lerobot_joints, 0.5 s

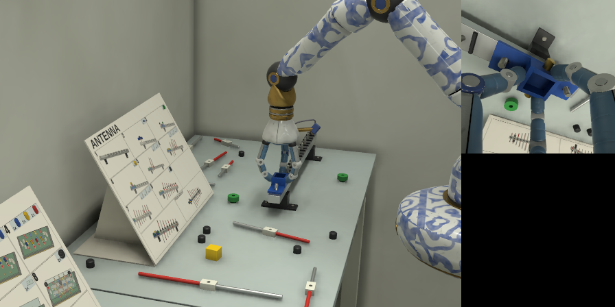R joints 10 39 -8 96 8 47 -112, 527 -130 88, -3 2 -100, 1 100 2, 34, tips 0 -24 145, 23 12 146, -22 12 146. Torso joints 593. Base. Camera 198 1488 713, 26 -91 -33, -96 -28 2
{"j1.pos": 10.1, "j2.pos": 39.1, "j3.pos": -8.0, "j4.pos": 96.3, "j5.pos": 7.9, "j6.pos": 47.1, "j7.pos": -111.5, "grip.pos": 24, "thumb_x.pos": 0.0, "thumb_y.pos": -24.0, "thumb_z.pos": 144.6, "index_x.pos": 22.7, "index_y.pos": 12.3, "index_z.pos": 145.9, "middle_x.pos": -22.4, "middle_y.pos": 12.2, "middle_z.pos": 145.8, "t1.pos": 593.2, "forward.pos": 0.0, "left.pos": 0.0, "turn_left.pos": 0.0}

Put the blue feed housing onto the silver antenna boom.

{"j1.pos": 10.1, "j2.pos": 39.3, "j3.pos": -7.9, "j4.pos": 96.4, "j5.pos": 7.9, "j6.pos": 46.8, "j7.pos": -111.5, "grip.pos": 29, "thumb_x.pos": 0.0, "thumb_y.pos": -27.8, "thumb_z.pos": 145.4, "index_x.pos": 25.8, "index_y.pos": 14.2, "index_z.pos": 146.7, "middle_x.pos": -25.1, "middle_y.pos": 14.1, "middle_z.pos": 146.4, "t1.pos": 593.1, "forward.pos": -0.1, "left.pos": 0.2, "turn_left.pos": 0.0}
